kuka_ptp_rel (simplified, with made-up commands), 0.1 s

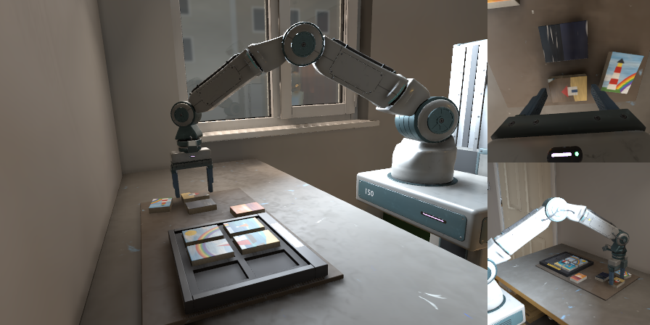R joints 17 53 -11 71 10 58 -121, 646 -248 36, -1 0 -100, 100 3 -1, 87. Torso joints 506. Base. Camera 757 583 291, -30 -93 -21, -95 32 -5

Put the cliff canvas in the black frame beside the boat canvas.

PTP_REL {A1 0.00, A2 0.15, A3 0.04, A4 0.05, A5 0.01, A6 -0.21, A7 0.02}
